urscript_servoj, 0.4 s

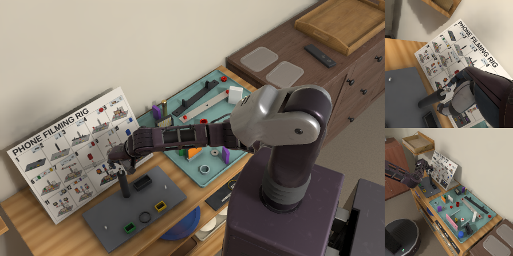R joints 31 35 -43 88 25 -59 36, 552 -179 173, 0 0 -100, 100 4 0, 27, tips 12 12 104, 13 67 105, 5 37 63, -8 34 56, -18 33 50. Torso joints 831. Base. Camera 37 346 1184, 29 -58 -76, -90 -43 -1
servoj([0.5413, 0.6145, -0.7579, 1.5444, 0.4313, -1.0368, 0.6336])
rq_move(169)
set_thumb([0.012, 0.012, 0.104])
set_index([0.013, 0.067, 0.105])
set_middle([0.005, 0.037, 0.063])
set_ring([-0.008, 0.034, 0.056])
set_little([-0.018, 0.033, 0.050])
set_torso([0.831])
set_base([0.000, 0.000, 0.0000])

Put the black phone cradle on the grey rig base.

servoj([0.5415, 0.6147, -0.7577, 1.5418, 0.4329, -1.0347, 0.6320])
set_thumb([0.013, 0.012, 0.104])
set_base([-0.030, -0.068, 0.0965])
